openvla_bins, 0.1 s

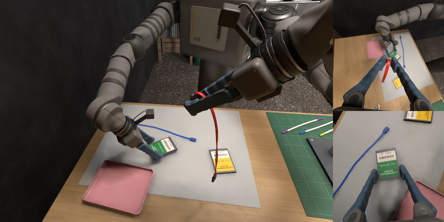R -48 137 683, 49 51 70, 41 58 -71, 68. L 61 -15 384, -57 34 75, 52 -57 64, 13. Camera 573, -4 -76 -65

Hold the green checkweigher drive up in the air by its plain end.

126 119 118 128 135 134 120 128 128 128 128 128 128 0
